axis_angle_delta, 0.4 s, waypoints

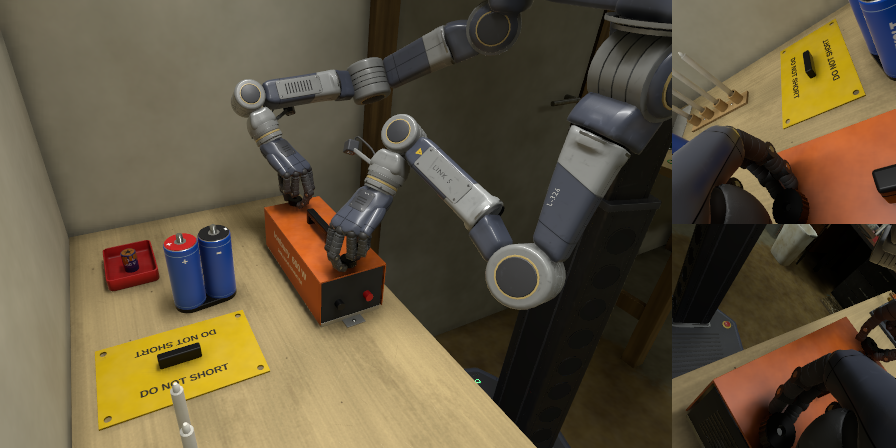R 498 -186 128, 0 0 -100, -71 70 0, 27, tips 15 25 125, 24 67 126, 7 67 126, -10 40 66, -21 39 60. L 422 58 127, 0 0 -100, -82 -58 0, 28, tips 15 -25 125, 23 -67 125, 6 -68 126, -10 -40 66, -21 -39 60. Base. Camera 566 731 611, -15 -84 -51, -99 16 3

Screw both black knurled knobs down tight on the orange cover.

right position: 0.0 0.0 -0.1; rotation: 0.00 0.01 -1.00 13.1; gripper: 0.9; thumb: 0.4 3.1 -1.2; index: -0.2 -1.7 -0.5; middle: -0.2 -1.6 -0.7; ring: 0.0 0.0 -0.5; little: 0.1 0.1 -0.5
left rotation: -0.01 0.02 -1.00 13.2; gripper: 0.7; thumb: 0.6 -4.6 -2.4; index: -0.2 2.2 -0.9; middle: -0.1 2.3 -1.2; ring: 0.0 0.0 -0.4; little: 0.1 -0.1 -0.4
base: 0.0 0.0 0.0
